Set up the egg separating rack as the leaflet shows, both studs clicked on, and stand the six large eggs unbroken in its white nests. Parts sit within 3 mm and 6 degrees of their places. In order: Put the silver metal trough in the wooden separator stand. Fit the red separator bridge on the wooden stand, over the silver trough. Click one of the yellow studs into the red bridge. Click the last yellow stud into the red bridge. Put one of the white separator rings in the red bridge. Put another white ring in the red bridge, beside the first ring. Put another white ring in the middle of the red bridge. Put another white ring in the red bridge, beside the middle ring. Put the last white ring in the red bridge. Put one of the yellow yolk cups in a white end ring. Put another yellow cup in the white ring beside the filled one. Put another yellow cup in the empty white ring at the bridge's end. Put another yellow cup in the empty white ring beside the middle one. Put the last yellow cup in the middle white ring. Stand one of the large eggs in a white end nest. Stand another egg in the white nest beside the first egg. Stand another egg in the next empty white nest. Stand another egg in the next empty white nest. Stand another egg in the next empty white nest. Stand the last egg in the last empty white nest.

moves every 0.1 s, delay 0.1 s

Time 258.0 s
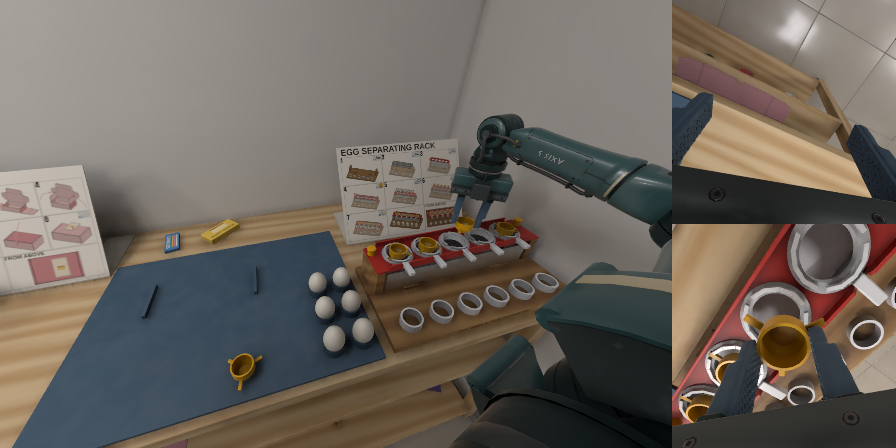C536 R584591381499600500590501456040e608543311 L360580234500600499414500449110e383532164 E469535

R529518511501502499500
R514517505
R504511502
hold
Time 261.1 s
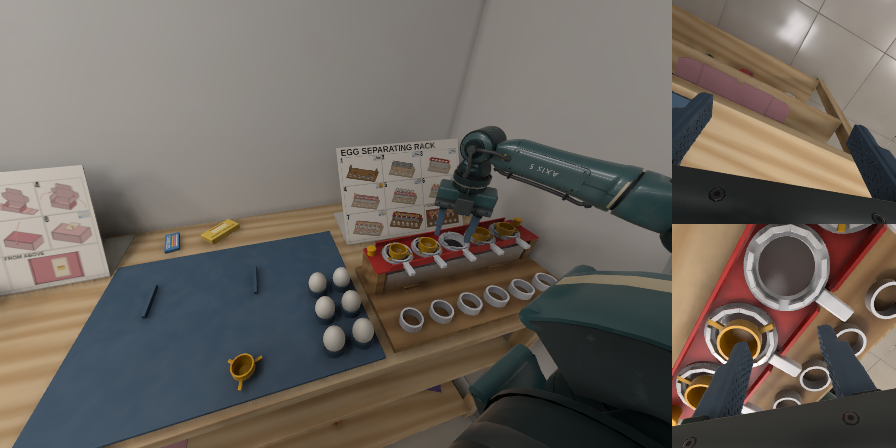C536 R561593368500600501590500456054e608544311 L360580234500600499414500449110e383532164 E469535

R445501471500498500500
R444501471500498500500
R445501471e478497525 Le500501500
R445501471499498501500
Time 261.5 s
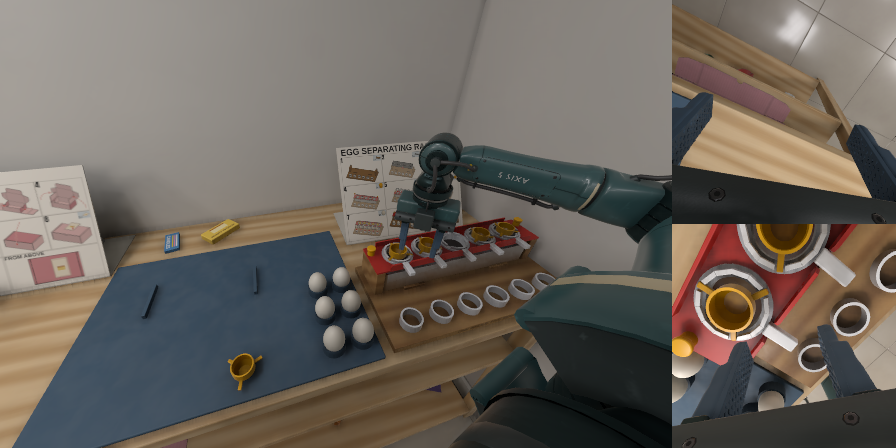C536 R537593355500600501591500458054e601543320 L360580234500600499414500449110e383532164 E469535

R446501471
R446503470499498500500
R446503472
R445503471500498500500e452496528
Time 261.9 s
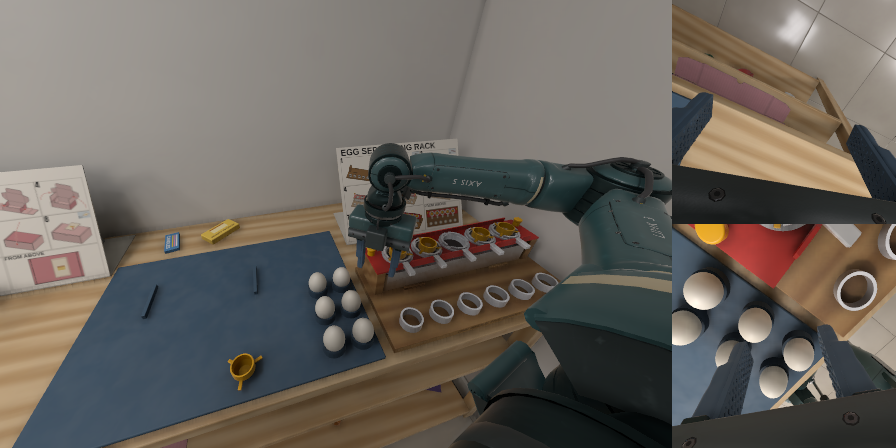C536 R513594342500600500592500461054e584543334 L360580234500600499414500449110e383532164 E469535

R445504471
R446505472500498501500
R446507471
R446508471499498500500
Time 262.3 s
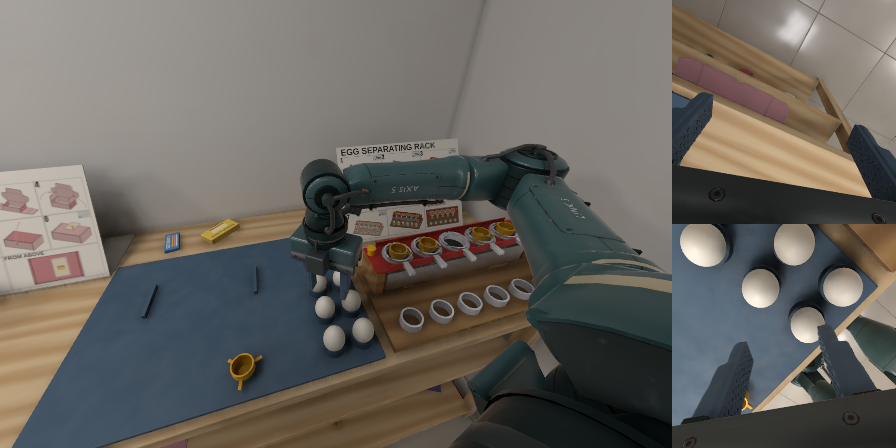C536 R488596329500600501593500464054e558543343 L360580234500600499414500449110e383532164 E469535

R446510471
R448513473500499501500
R454517476
R462520480500499501500
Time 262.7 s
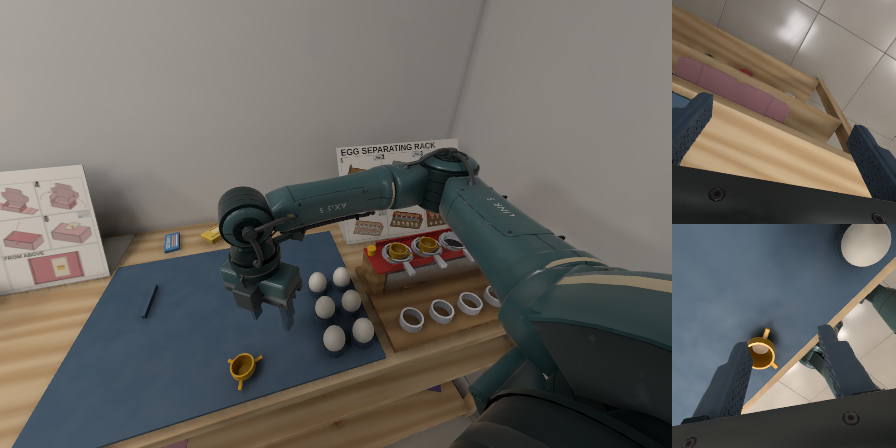C536 R465601317500600500594500465054e532546343 L360580234500600499414500449110e383532164 E469535

R475520487
R487517494e486505496
R496510499
hold
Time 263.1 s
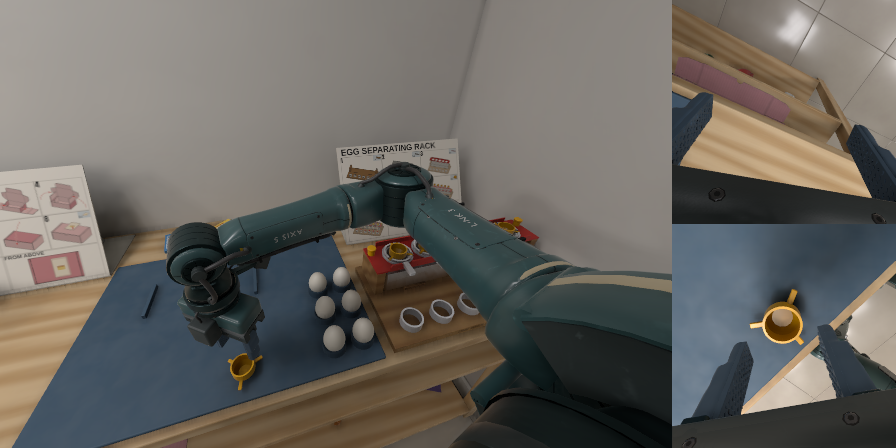C536 R455609312500600500594500466054e523549341 L360580234500600499414500449110e383532164 E469535

hold
R501500500
R500501500
R499507499
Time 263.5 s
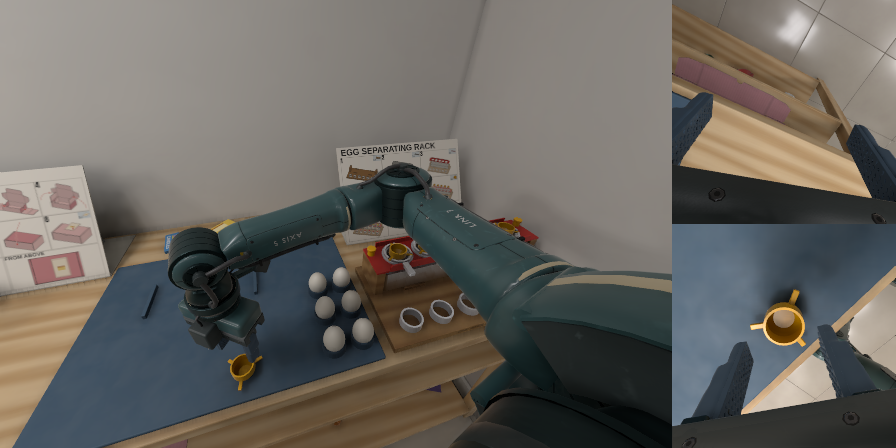C536 R455610312500600500594500466054e524549341 L360580234500600499414500449110e383532164 E469535

R499514498
R499520497
R499523497
R499519498
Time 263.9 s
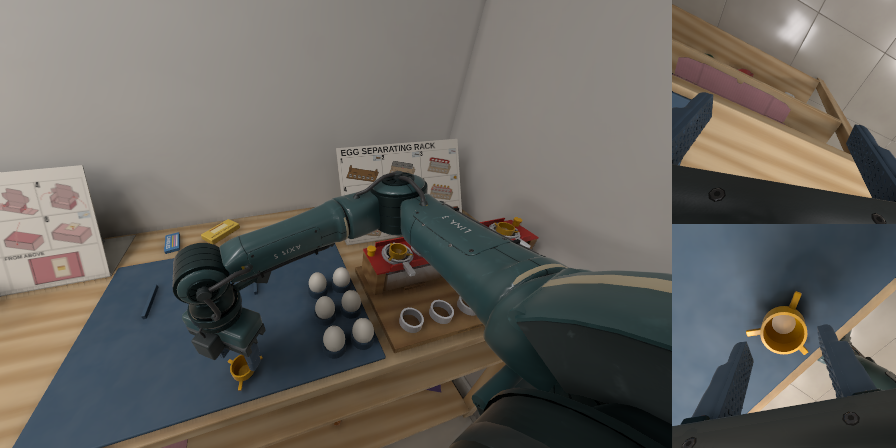C536 R454618311500600500594500466054e523554341 L360580234500600499414500449110e383532164 E469535

R499514500
R500508500
R501504500
hold
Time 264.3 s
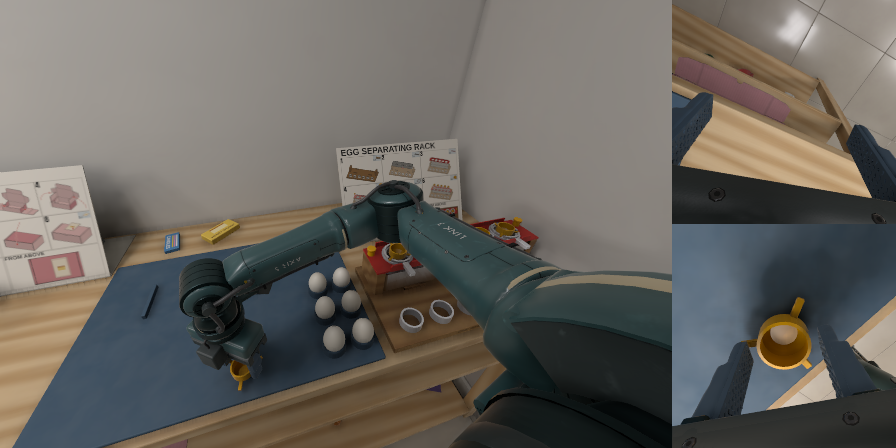C536 R454622311500600500594500466054e522556340 L360580234500600499414500449110e383532164 E469535

hold
R500500500500500500482
hold
hold
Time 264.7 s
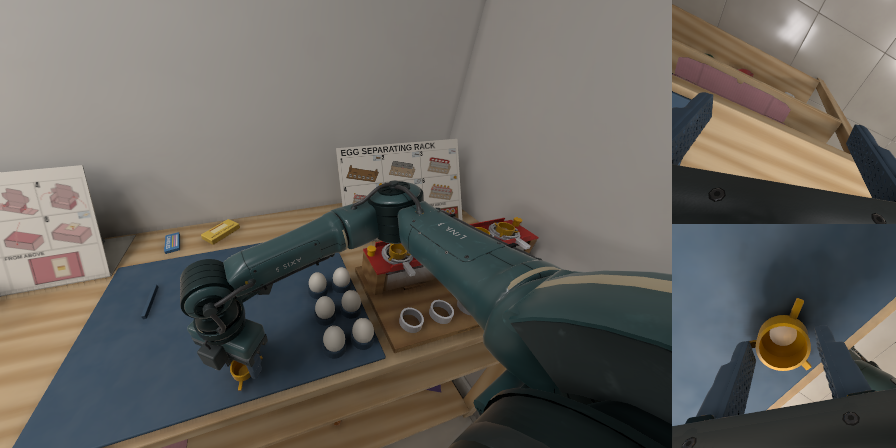C536 R454622311500600500594500466042e522556340 L360580234500600499414500449110e383532164 E469535

hold
hold
hold
R500492500
R501481501
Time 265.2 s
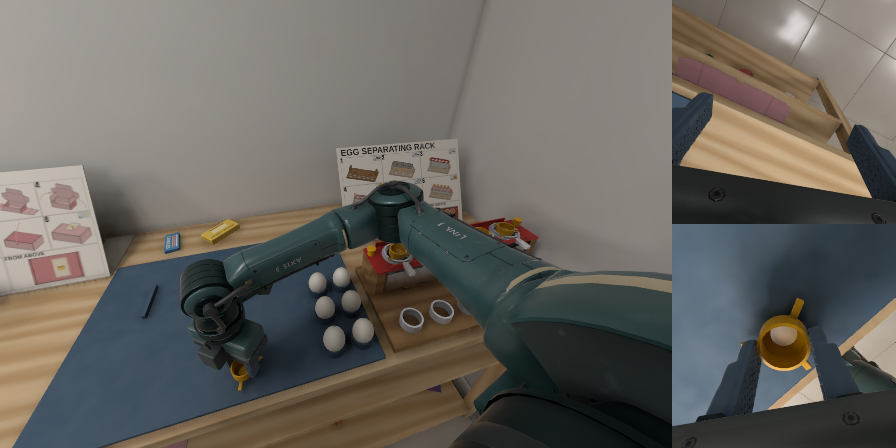C536 R454621311500600500594500466040e522555340 L360580234500600499414500449110e383532164 E469535

R507469505
R516461509
R529460516500502499500
R540463523500505499500
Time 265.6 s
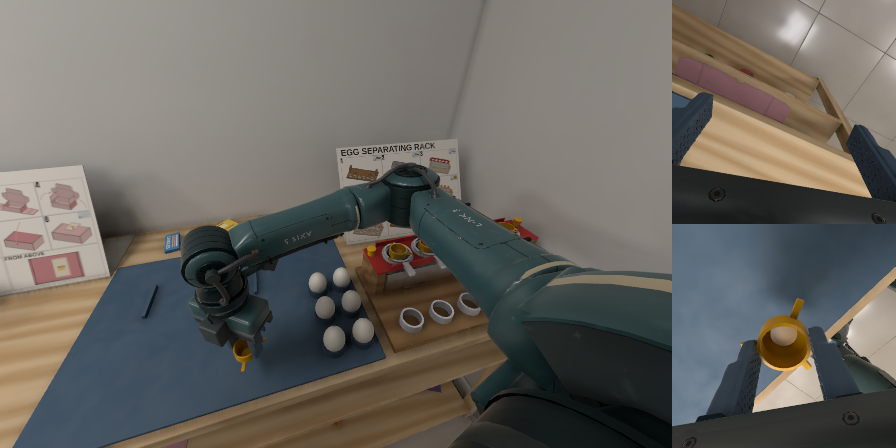C536 R464603316500600500593500464040e531547343 L360580234500600499414500449110e384532164 E469535

R547470527500508500500
R551477529500511500500
R552483530499513499500
R553486531499513499500
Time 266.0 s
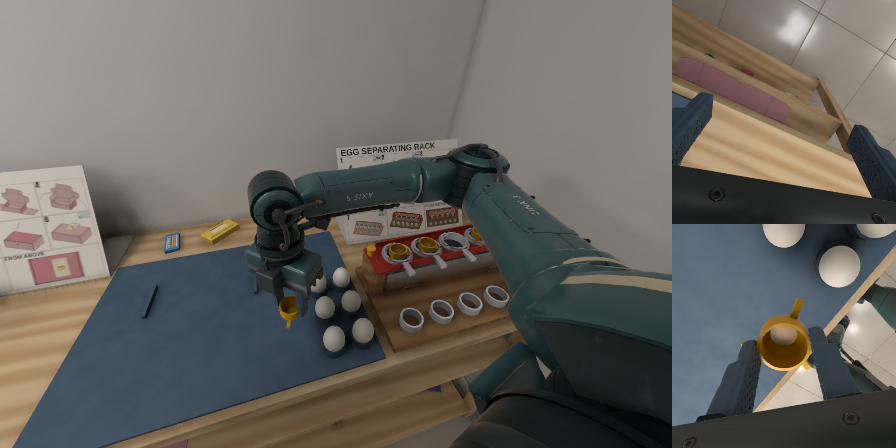C536 R486593329499600500586500448040e557542343 L360580234500600500414500449110e384532164 E469535

R555489532500513499500e559495484
R555491532500514499500e558495479
R555494531500514499500
R554495532500513499500
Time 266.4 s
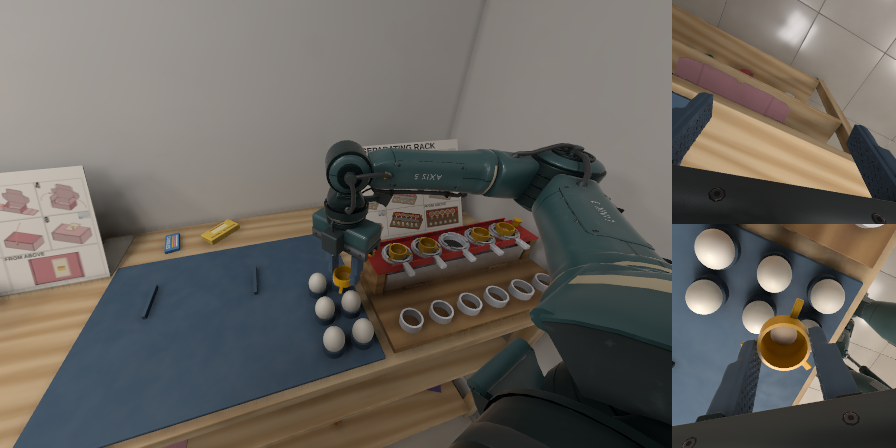C536 R511589343500600500573500432040e583541334 L360580234500600500414500449110e383532164 E469535

R554496532500513500500
R555498531501514499500
R555499532501514499500
R554499532500513500500
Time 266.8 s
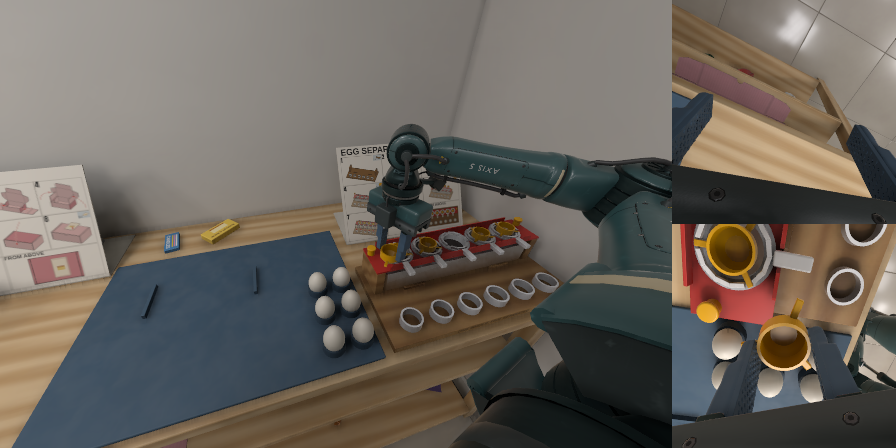C536 R536588357500600500557500418040e599542322 L360580234500600500414500449110e383532164 E469535

R555500532500513500500
R554502532501513499500
R554504532501513499500
R553507531500512499500
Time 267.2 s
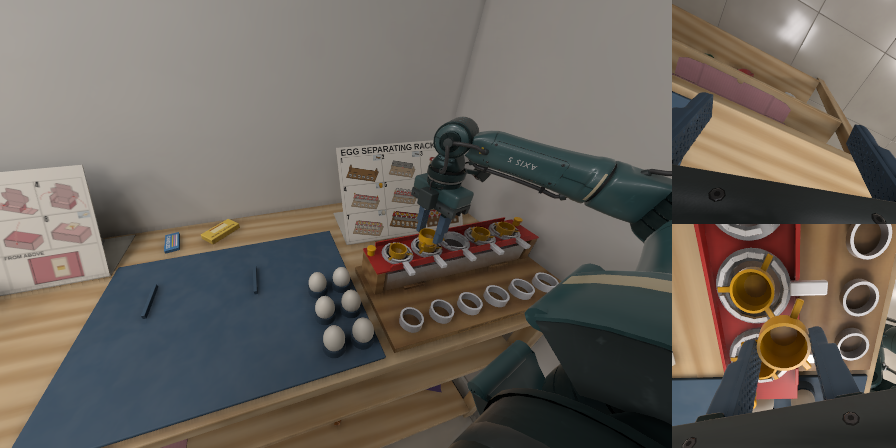C536 R557589369500600500542500409040e606543313 L360580234500600499414500449110e383532164 E469535

R549512528500509500500
R541517524501505500500
R525518516
R512517508
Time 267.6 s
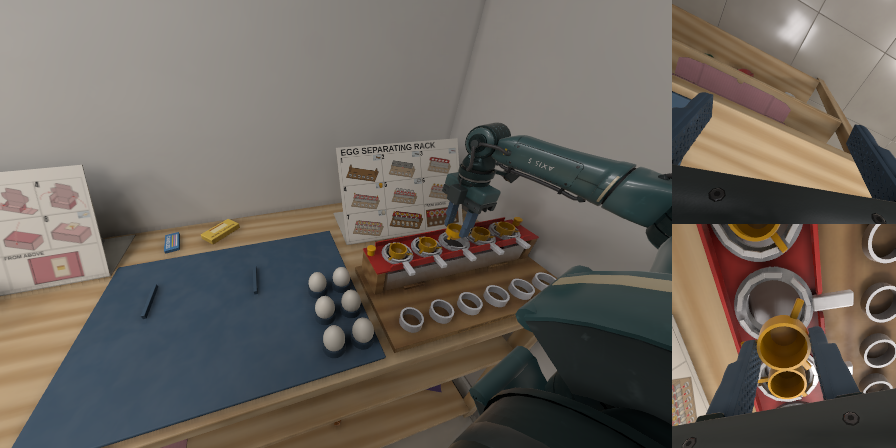C536 R575596379500600500534500406040e608544312 L360580234500600499414500449110e383532164 E469535

R503511503
hold
hold
hold
hold
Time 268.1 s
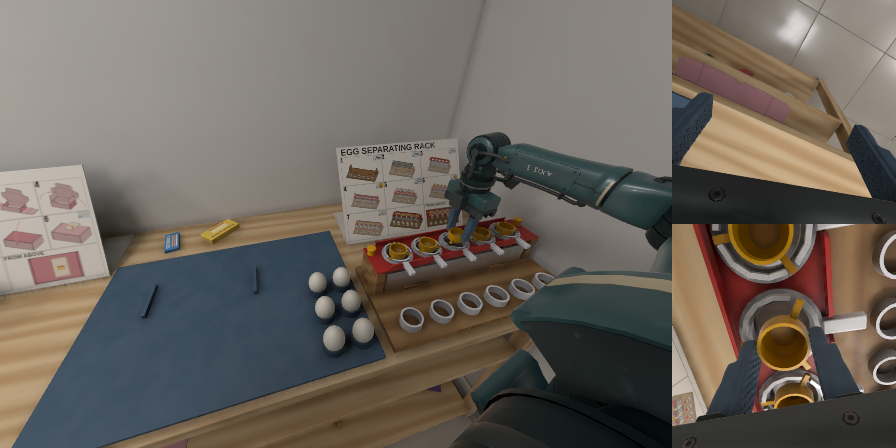C536 R576598380500600500534500406040e608544312 L360580234500600499414500449110e383532164 E469535

hold
R499500500
hold
R499500500
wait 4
R501504501500501500500
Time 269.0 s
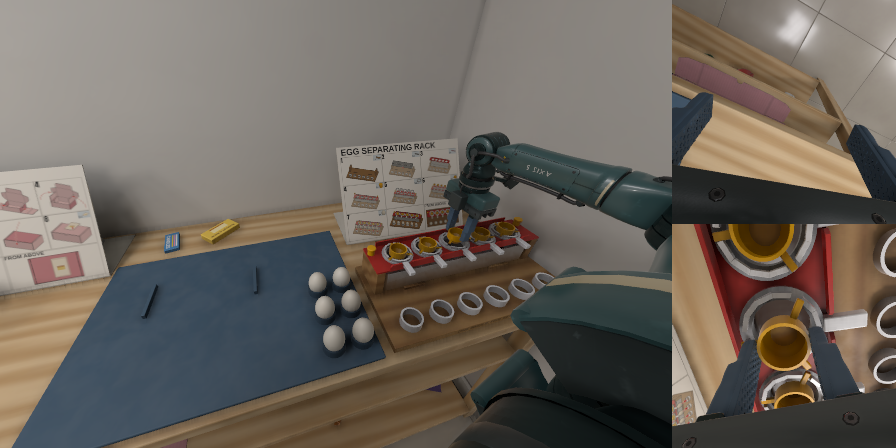C536 R575598380500600500534500406040e607544312 L360580234500600499414500449110e383532164 E469535

R501508502
R501509501
R500508500
R500505500
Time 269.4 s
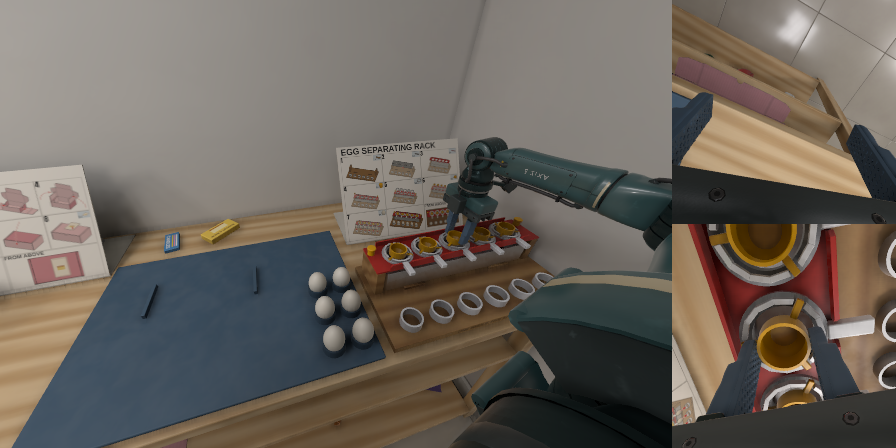C536 R576602380500600500533500406040e607544312 L360580234500600499414500449110e383532164 E469535

hold
hold
R500501500500500500510
R500501500500500500509
hold
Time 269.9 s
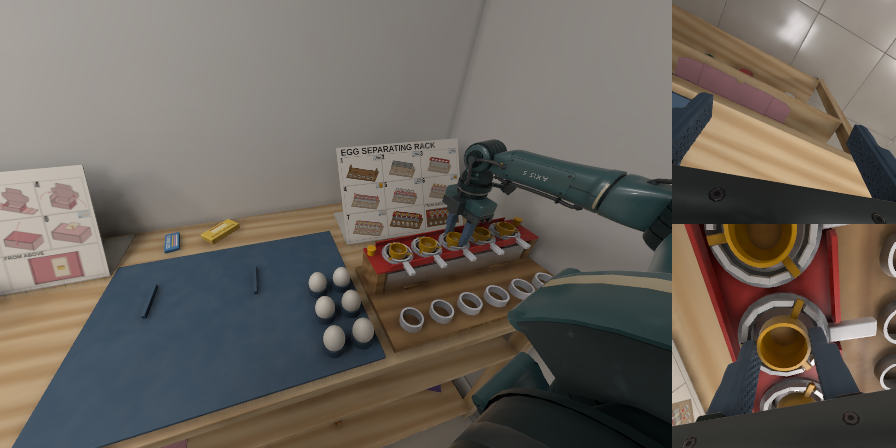C536 R576602380500600500533500406049e607544312 L360580234500600499414500449110e383532164 E469535

hold
R500495500
R500488500
R492483493500500500504
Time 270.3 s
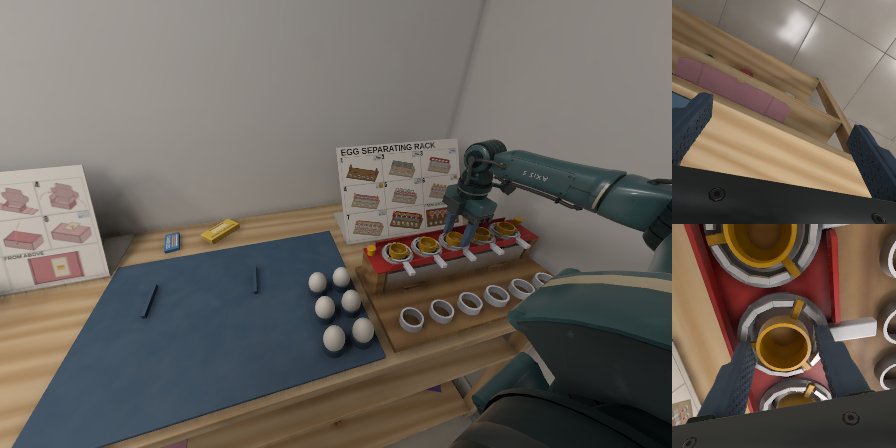C536 R576600380500600500533500406049e607544312 L360580234500600499414500449110e383532164 E469535

R478480482500498500500
R465483471500494499500
R456490463499487500500
R451497458499483500500
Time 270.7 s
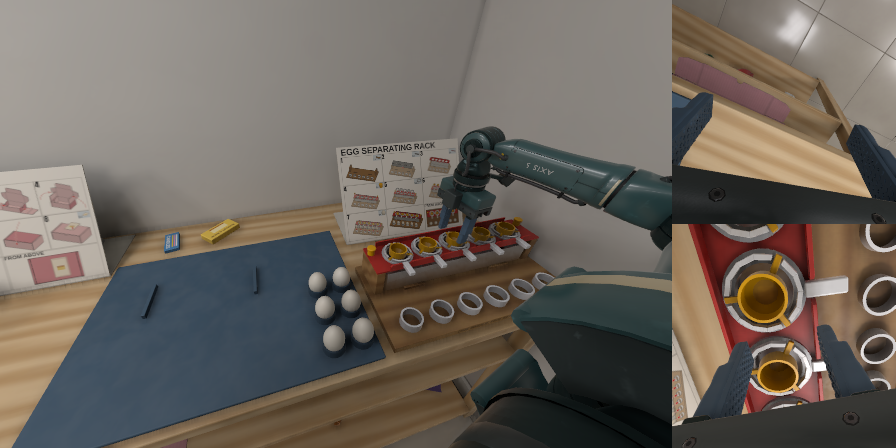C536 R564593371501600501540500408053e608544310 L360580234500600499414500449110e383532164 E469535

R449500457500482500500
R449502458499482501500
R449503458499481501500e487498517 Le501500500
R449506458499481500500e482497522
